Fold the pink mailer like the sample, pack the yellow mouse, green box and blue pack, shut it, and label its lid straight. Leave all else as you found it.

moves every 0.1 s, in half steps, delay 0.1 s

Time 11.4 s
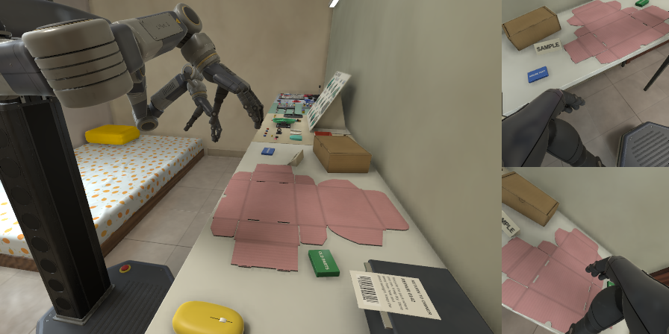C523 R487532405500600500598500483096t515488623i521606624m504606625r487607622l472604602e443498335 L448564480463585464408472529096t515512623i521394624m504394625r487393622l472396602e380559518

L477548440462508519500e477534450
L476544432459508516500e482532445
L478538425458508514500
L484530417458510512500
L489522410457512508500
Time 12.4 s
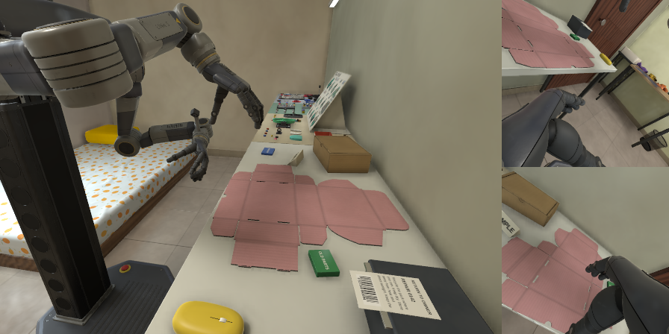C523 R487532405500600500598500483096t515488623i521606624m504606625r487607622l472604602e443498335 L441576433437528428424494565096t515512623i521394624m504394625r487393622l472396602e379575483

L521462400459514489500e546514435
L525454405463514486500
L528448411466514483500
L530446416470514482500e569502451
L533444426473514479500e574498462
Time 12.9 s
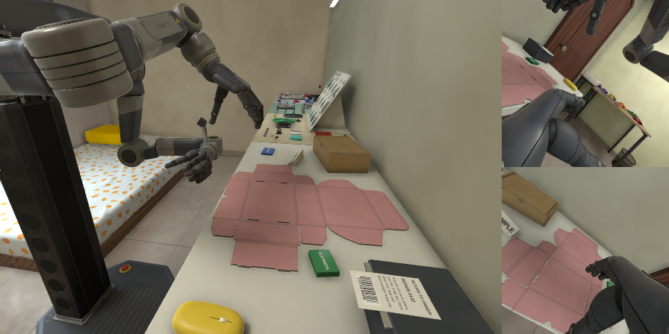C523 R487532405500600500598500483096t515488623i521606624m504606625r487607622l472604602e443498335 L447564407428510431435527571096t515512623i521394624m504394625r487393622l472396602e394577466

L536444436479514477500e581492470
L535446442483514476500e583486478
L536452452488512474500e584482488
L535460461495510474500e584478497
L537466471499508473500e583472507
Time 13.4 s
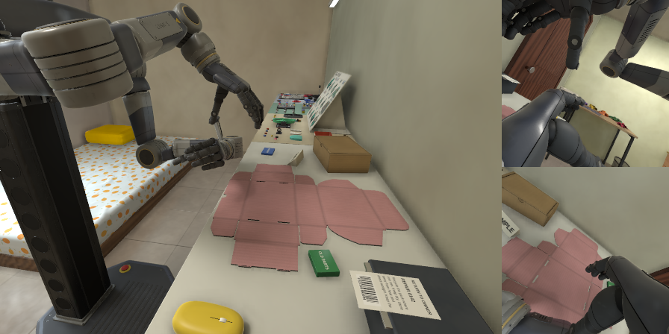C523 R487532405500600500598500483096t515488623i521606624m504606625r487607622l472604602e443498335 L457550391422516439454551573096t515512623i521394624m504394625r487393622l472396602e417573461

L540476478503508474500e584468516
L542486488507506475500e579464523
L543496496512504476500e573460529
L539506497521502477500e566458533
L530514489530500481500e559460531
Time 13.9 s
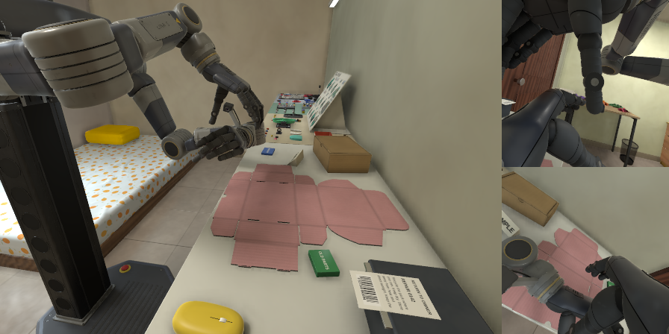C523 R487532405500600500598500483096t515488623i521606624m504606625r487607622l472604602e443497335 L469547387425538446472555579096t515512623i521394624m504394625r487393622l472396602e437563468

L520522484537498483500e550460529
L516530485541496482500e546460529
L519534493541494482500e541460528
L523536500537492483500e537460527
L527538507535490484500e532460526
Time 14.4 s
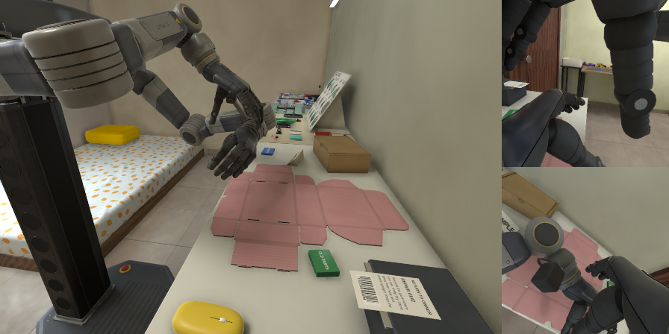C523 R487532405500600500598500483096t515488623i521606624m504606625r487607622l472604602e443498335 L475555385433564462477531592096t515512623i521394624m504394625r487393622l472396602e448555474

L527538515532490482500e528462525
L528538519532492482500e526462524
L529534523530492481500e525462522
L536528525526492476500e521462523
L545516527522494467500e521460523
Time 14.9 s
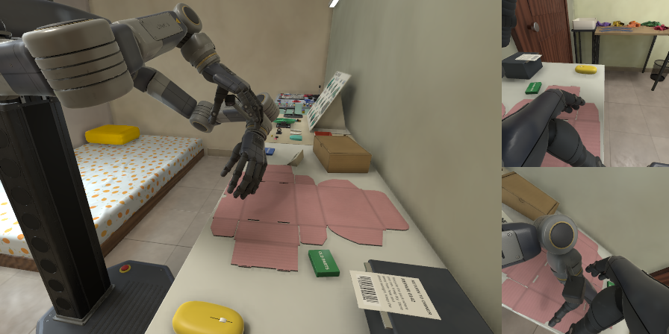C523 R487532405500600500598500483096t515488623i521606624m504606625r487607622l472604602e443497335 L485567390450584481471504596096t515512623i521394624m504394625r487393622l472396602e456542482

L551504525519498459500e521458521
L550494523517502458500e518460518
L545488520514504461500e515464515
L540486518510504464500e510470514
L531486514508504471500e507476510
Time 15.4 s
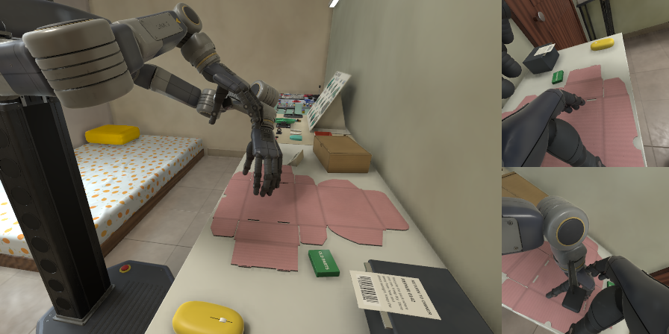C523 R487532405500600500598500483096t515488623i521606624m504606625r487607622l472604602e443498335 L500568397483598495472500596096t515512623i521394624m504394625r487393622l472396602e460532488

L524488510506504477500e506482507
L516490506503504482500e505488503
L509492504503502489500
hold
hold
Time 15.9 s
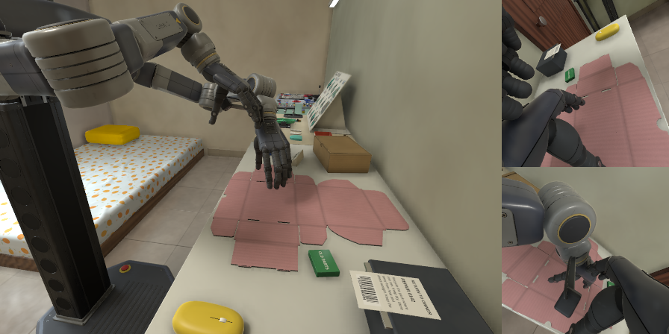C523 R487532405500600500598500483096t515488623i521606624m504606625r487607622l472604602e443497335 L506565399500600500474500597096t515512623i521394624m504394625r487393622l472396602e461529489

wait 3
L496498499
hold
L496498501
hold
hold
Li500499500
Lt500505498i500493497m500497498r500499500
Lt500513493i500485492m500489494r500493496l500497498
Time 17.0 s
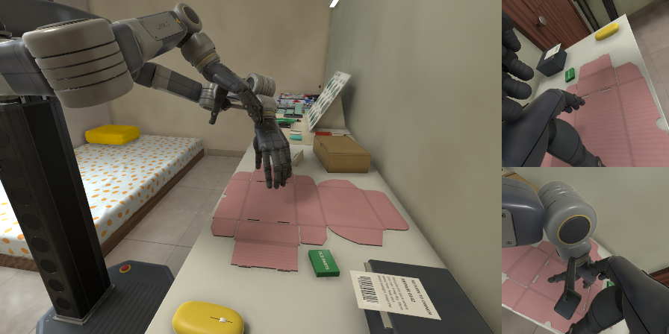C523 R487532405500600500598500483096t515488623i521606624m504606625r487607622l472604602e443497335 L506565399500600500474500597096t515512623i521394624m504394625r487393622l472396602e461529489

Lt500519488i500480487m500483489r500485491l499491494
Lt500519487i500482486m500483488r500483488l498483486
Lt498512489i500489490r500484487l498482484
Lt500506494i500494493m500492493
Lr500494495
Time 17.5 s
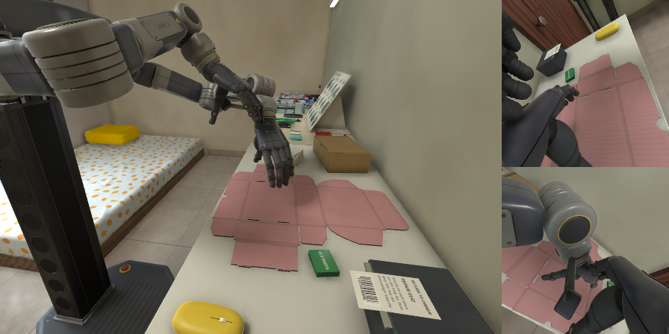C523 R487532405500600500598500483096t515488623i521606624m504606625r487607622l472604602e443497335 L506565399500600500474500597096t514535608i521372609m504374612r487373608l470378588e461529489

Ll499497497
Rt502501500i500502499
Rt527518502i501506497m500506499r500502499
Rt554548492i503523487m500519496r499511496l498503498
Rt557576473i505533478m500534487r497525488l495507495
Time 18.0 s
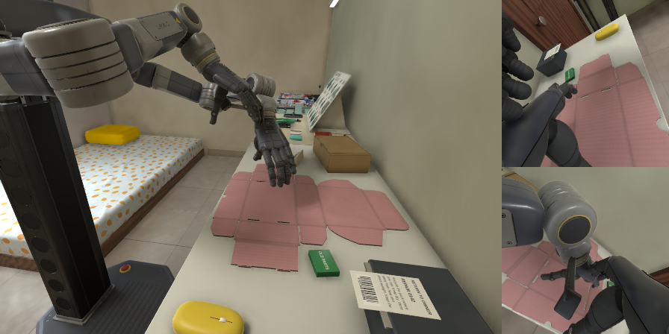C523 R487532405500600500598500483096t531497625i521607624m504610625r487608621l472604602e443497335 L506565399500600500474500597096t515536607i521370607m504370608r487369605l469375583e461529489

Rt525588455i505533475m500534484r496528483l491514489
Rt489572459i503522480m501526482l490516486
Ri501509491m501512489r498510492l493511489
Rt482526484i500501499m500505494r499505495
Rt483517494i501495506m500486511r500498502l499500499
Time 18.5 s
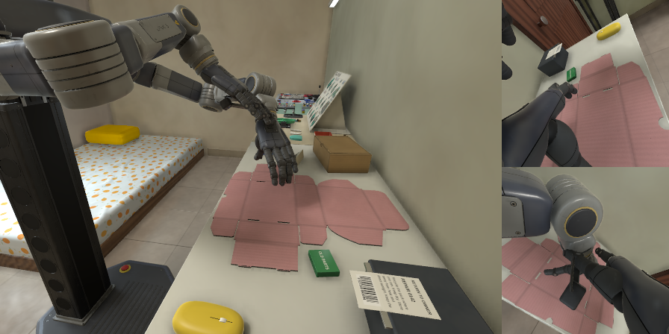C523 R485533406499600498599501487051t578581585i527643598m505651604r483639603l461619590e443498335 L507565400500600500474500596096t515536607i521370607m504370608r487369605l469375583e461529489

Rt475510502i502483515m500430522r502462518l501485510
Rt468504507i502475519m501394490r505412504l509444512
Rt458500505i500475517m501412450r507405459l516421482
Rt467499500i501482510m501458441r505440442l514439456
Ri501489505l510476454
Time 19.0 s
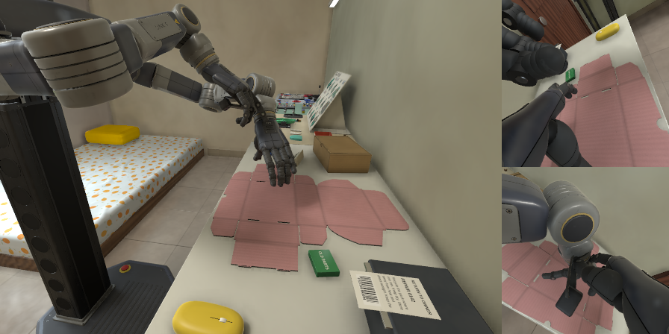C523 R487532405500600499599500484000t542582596i527617619m505541584r490541589l471546591e443497335 L506565399500600500474500597096t515536607i521370607m504370608r487369605l469375583e461529489

Rt496498499m500500490
Rt500498500i501498501m500501496r500501494l501501492
R502508487500498500500r500501495 L501500512502496499500
R514528454496490501500t500499500m500500499 L508506541504486499500
R524546424494484502500l500500499 L512510565505478496500
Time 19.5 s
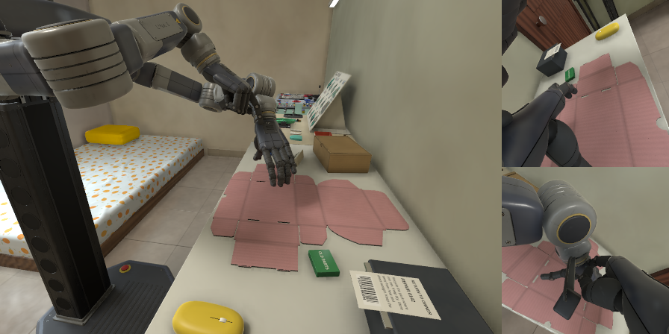C523 R488533403500600499599500484000t533578595i529610622m505541564r490537559l478537555e441500331 L507565402500600501472499596096t515536607i521370607m504370608r487369605l469375583e460530492

R528554415494482502500e454536428 L515510575507476496500e481502549
R528554415496482501500e452532435 L515510575509474495500
R528552415496482501500e450536442 L517510574507474496500
R530550415494480502500e453536453 L517510572508476498500
R530552416494480502500e455528459 L516512570508476498500
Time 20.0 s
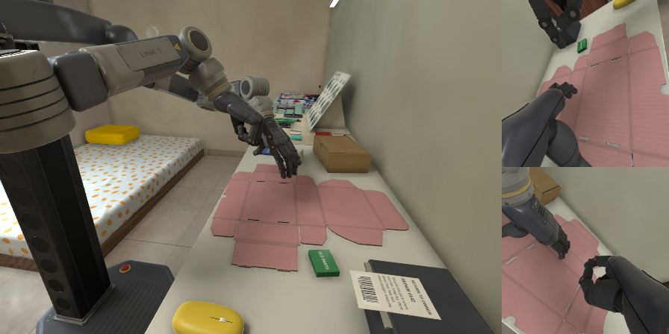C523 R496547379498600494600502501000t533578595i529610622m505540564r490537558l478537554e428509314 L512568422503600507450495587096t515536607i521370607m504370608r487369605l469375583e454530505

R530554416494482502500e459528466 L516514570508474498500
R530552416494482502500e463528473 L518512570507474496500
R530552416494482502500e467526478 L517512568509474495500
R530552416494482502500e473524485 L519514567510474497500
R527548421494482502500e481522491 L518514562508478498500
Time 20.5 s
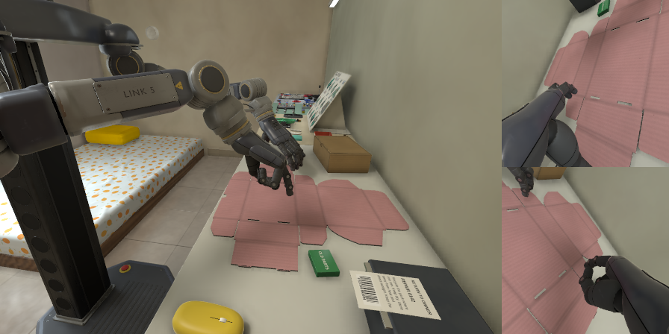C523 R504562356497599489598505519000t533578595i529610622m505540564r490537558l478537554e418516307 L517572441503599516431491571096t515536607i521370607m504370608r487369605l469375583e449531512

R524542437496486501500e489518497 L513512544505484496500
R516534454498490501500 L508512529503490497500
R511526468498492499500 L506512521502492499500
R506526477498494499500 L502518516502494499500
R504528486 L501522510
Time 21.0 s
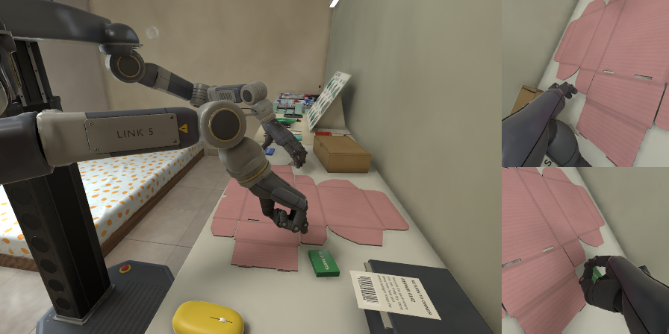C523 R509572343497599486596507529000t533578595i529610622m505540564r490537558l478537554e416520306 L520576451502598519422490562096t515536607i521370607m504370608r487369605l469375583e447532514

R502530493 L499528504502498499500
R499532498 L499528502
R498528499 L498524501
R498516501
hold
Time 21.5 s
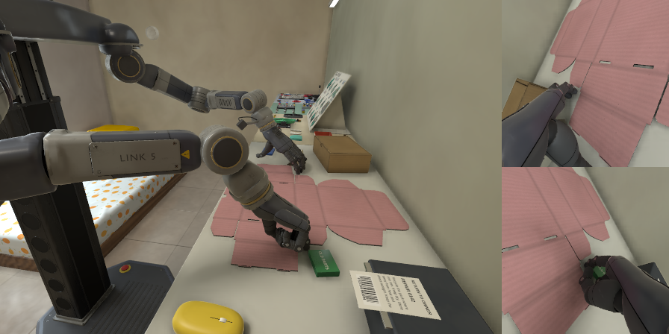C523 R510580341499599485595506530000t533578595i529610621m505540564r490537558l478537554e415524307 L521582452503598520421490560096t515536607i521370606m503369607r487369605l469375583e445536514

hold
R494502508 L493502496i501501501m501501501
R483500513497498505500 L479498493
R449498517e476494482 L445496497
R413498517499500502500i502498500e447500467 L414498506m502502502
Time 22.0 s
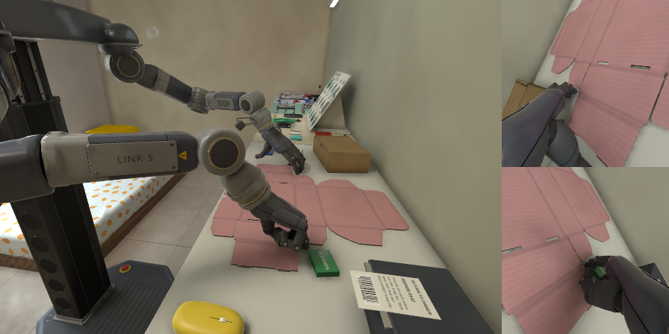C523 R508580342499599485595506531000t533578595i528612621m505540564r490537558l478537554e412524306 L518582451503598520421490560096t515536607i521370606m503369607r487369605l469375583e442537516

R400498514e439506470 L406498512501502502500i501501502
R408498514499502502500i502496501e443508477 L416498512
R427500513501504502500e456506484 L438500509501504502500i500501501
R441502511501504502500i500499500 L455502509501504502500m499500499
R455500509501504502500 L469502509501504502500i500500499
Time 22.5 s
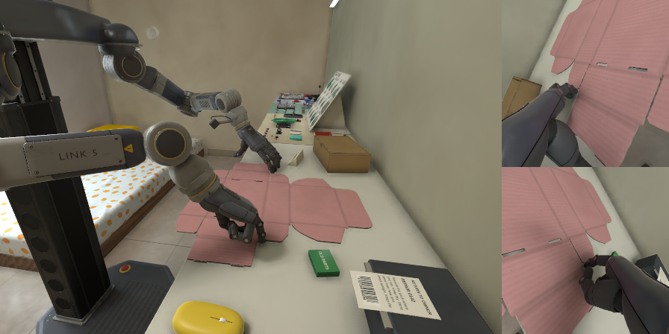C523 R486580346498599485596506528000t533578595i530610621m505540564r490537558l478537554e397526299 L498582454504598520422491562096t515536607i521370608m505370609r487369605l469375583e430542523

R465500508499504502500i499499501 L481500507501504502500m499500500
R477500507 L491500505501504502500e500490506
R488494503 L499496502
R498462494496488499500 L501476504
R501430487491474498500 L499456498500504500500
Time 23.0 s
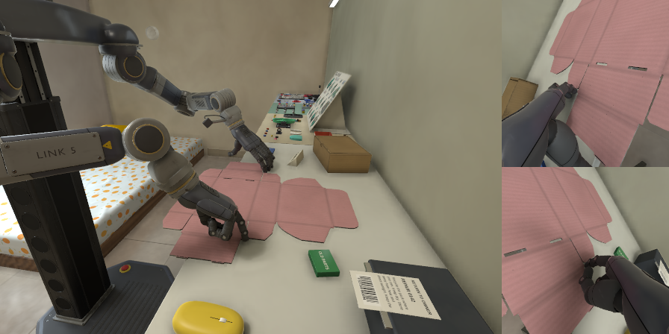C523 R479579347497599484596507527000t533578595i528610622m505540564r490537558l478537554e394525298 L495582456503598520424490564096t515536607i521370606m504369608r487369605l469375583e429540525

R488428493487466498500e495444483 L488468460496516501500
R472446504486466496500i500501500e485454485 L479492419493526504500
R454468515488466495500 L471504398491532507500
R442486523489466497500 L470504396489534505500
R434494529487466498500 L468502397489534505500e544504458
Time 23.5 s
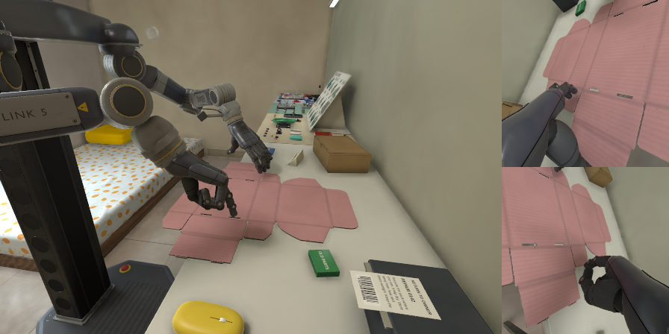C523 R473564348507596474583508554000t533578595i529610622m505540564r490537558l478537554e389515294 L490577438503599514439491578096t515537607i521370607m504370608r487369605l469375583e438539518

R430496533487468498500 L466502397489534505500e545500454
R431498534489468497500 L464502398489536505500e543504448
R431498536489466497500 L466502402488536503500e538506445
R431498536487466498500 L467504414490530503500e531504449
R431498536487468498500 L474506431493524504500
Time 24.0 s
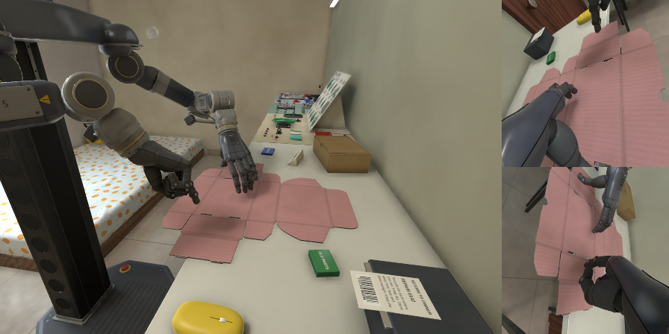C523 R455563357520592466563514577000t533578595i529610622m505540564r490537558l478537554e380512293 L481578410502600504468497595096t515537607i521370607m504370608r487369605l469375583e449540504

R434498538489468497500 L480514452495518504500
R436500539489466497500e496482499 L487520470494512502500
R448506542487466498500e516488499 L492528488
R463514544488466495500e530500504 L497530497
R481524543488468495500 L501518502
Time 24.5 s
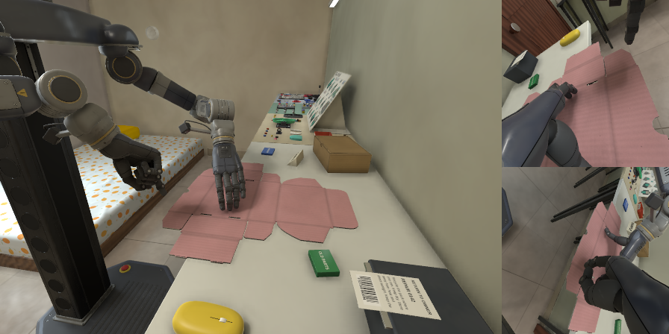C523 R440564367534587464537523590000t533578595i529610622m505540564r490537558l478537554e381510293 L477583400500600500480500598096t515537607i521370607m504369608r487369605l469375583e450543499

R494534545490468493500 L499512502t499500500
R507542546489468491500
R516546548489468491500 Lt499499500
R520548548489466491500
R519546544491468492500 Lm500502502
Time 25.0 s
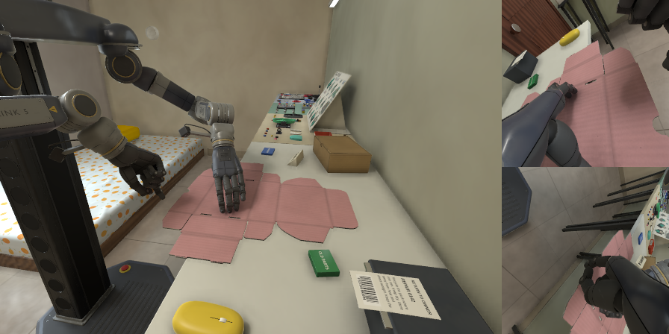C523 R442574380551580468510531594000t533578595i529610622m505540564r490537558l478537554e399518298 L477584400500600499480501598096t515537606i521370607m504369607r487369605l469375583e450543499

R510528528494480495500
R503508510
hold
hold
Lt500498502m500503503
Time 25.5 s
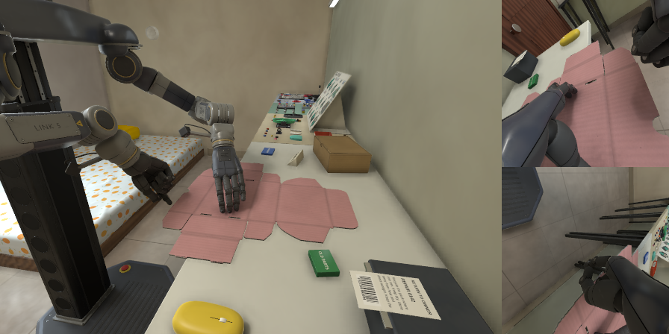C523 R444579384557577472500534594000t533578595i529610622m505540564r490537558l478537554e403520300 L477584400500600498479502598096t515537605i521370607m504369607r487369605l469375583e450543499

R504498499
R527498494
R547496491
R540480493
R518466497502502499500 Lm499504503
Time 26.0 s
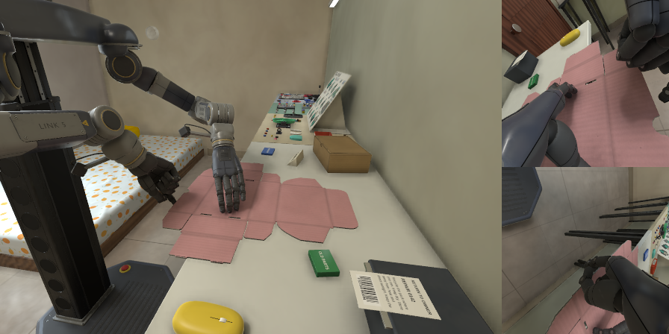C523 R451578383557577472500535594000t533578595i529610622m505540564r490537558l478537554e406516300 L477584400500600498479502598096t515537606i521370607m504369608r487369605l469375583e450543499

R508466498506506505500
R509474495509512510500i499499500
R511478495512514513500i498499500 Lt500498502
R511480495515516515500i497499500
R512482492517518516500
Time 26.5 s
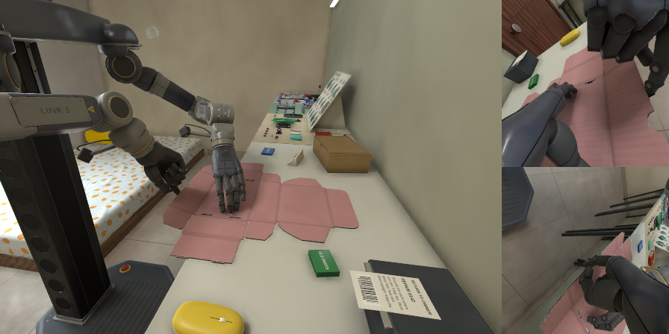C523 R453572382548583473505528596000t533578595i532611621m505540564r490537558l478537554e405510298 L477584400501600498479502598096t515537606i521370607m503369608r487369605l469375583e450543499

R514486492518522518500i496499500 Lm501505503
R518488491520524519500i495498500 Lt501498502
R519488493521524521500 Lm502506504
R519492493521524521500i494498501
R518498491520524519500i494500501
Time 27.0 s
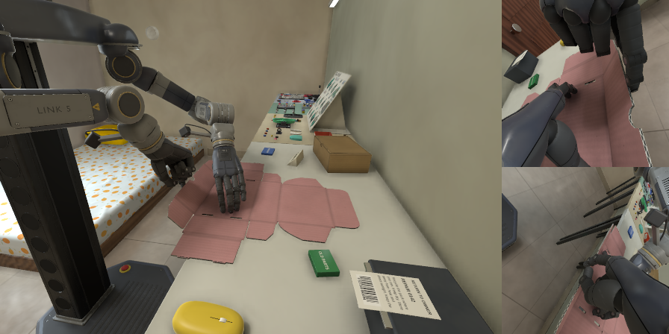C523 R455569380527594481519514597000t533578595i531610620m505540564r490537558l478537554e401511297 L478584400501600499479502598096t514536606i521370607m503368608r487369605l469375583e450543499

R518500491518524520500i494500501e491512498 Lt502498502
R516502491518524520500i494498501e494512502 Lm503506504
R517506493516522518500 Lm503507504
R515508494513520515500
R512508492510518514500i495498501 Lt502498502
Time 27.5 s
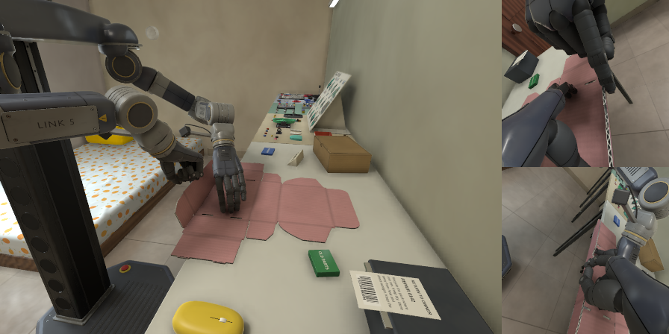C523 R458569380508600495534502594000t533578595i528610621m505540564r490537558l478537554e399516297 L478584400501600498479502598096t514537606i521370607m503368608r487369605l469375583e450543499

R507508494511518516500 Lm503507504
R481514493514520519500i496498501 Lt502498502
R455520490516522518500 Lm503508504
R445524482515520516500i498497501e430522489
R449524473512516513500
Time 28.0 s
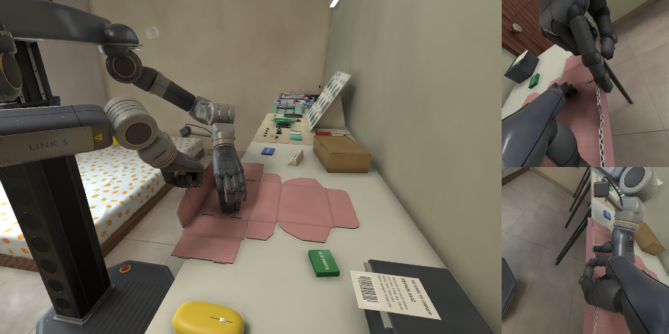C523 R452572379494599509549496587000t533578595i526610621m505540564r490537558l478537554e388521296 L478584400501600498479502598096t515537606i521370607m504369608r487369605l469375583e450543499

R454524470510514512500i499498501
R455522467512514511500i500499501
R459520451514518513500 Lm502508504
R462518434517522516500i502501500 Lt502497502
R466516425519522515500i503501499e411510517
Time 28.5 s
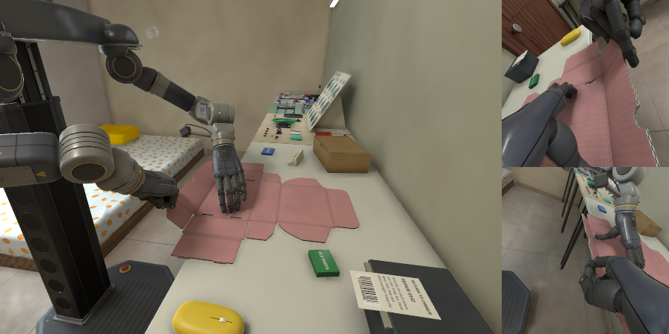C523 R440577368485596522562492578000t533578595i526608622m505540564r490537558l478537554e364527297 L478584400501600498479502598096t515537606i521370607m504370608r487369605l469375583e450543499

R468516426519522515500
R468516426518524518500i501501499
R470514432517522516500
R482506459511514509500
R494502487
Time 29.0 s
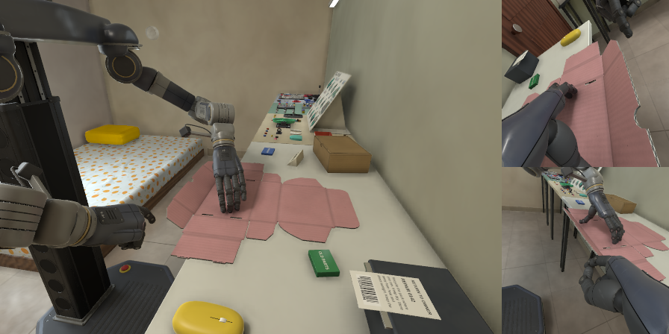C523 R432581350479588543578489561000t533578595i529610621m505540564r490537558l478537554e348530303 L478584400501600498479502598096t515536606i521370607m505370608r487369605l469375583e450543499

R500500500 Lm501506504
hold
hold
Lt502498502
R508508500502502499500
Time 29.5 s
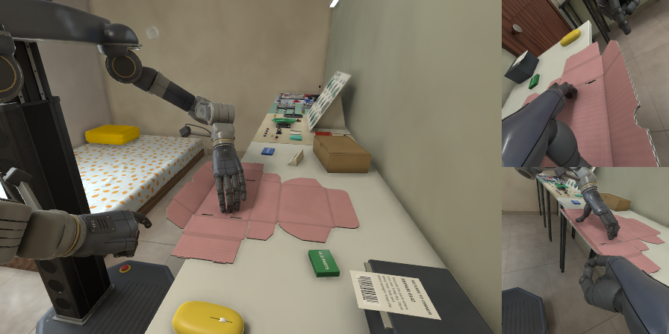C523 R432581349479588543579489561000t533578595i529610621m505540564r490537558l478537554e348530303 L478584400501600498479502598096t515536606i521370607m505370608r487369605l469375583e450543499

R526522497506504500500e524516497
R538526508506504500500e534520496
R537518527504504499500e533520499 Lm500505504
R534498532e531508493 Lm500505503
R535474519498500499500
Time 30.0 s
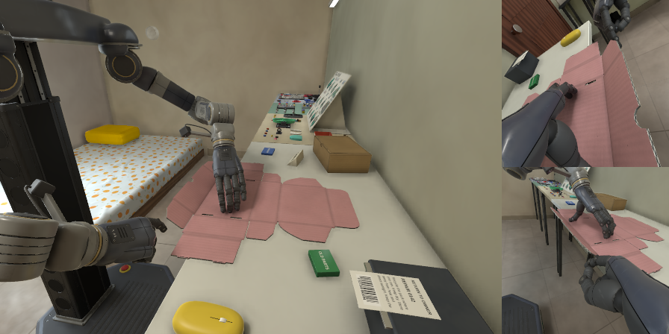C523 R440585353480586547581487558000t533578595i529610621m505540564r490537558l478537554e356534302 L478584400501600498480502598096t515536606i521370607m504370609r487369605l469375583e449543499

R538460510494498500500
R539456512490496501500
R537458521486494502500 Lm500504503
R535462527486492502500i501501500
R530466533486492502500e566456483 Lt501498501
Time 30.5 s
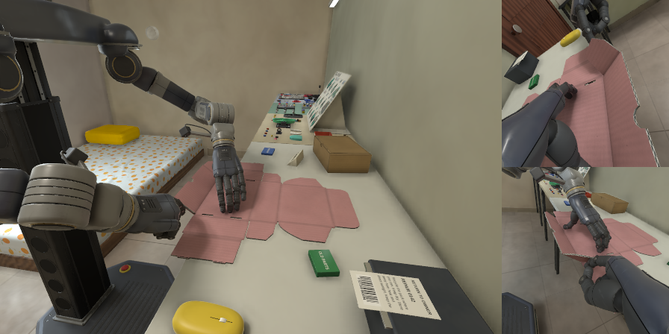C523 R450575357477590538578494563000t533578595i529609622m505540564r490537558l478537554e370526296 L478584400501600498480502598096t515536606i521370607m504370608r487369605l469375583e450543499

R524470539485492500500i501502500e563452486
R515478546485492500500i500502499e560460493
R508488550485492500500
R502498549485492500500i501503499 Lt502499502m500503503
R495506547485490500500i501503499 Lt502499501
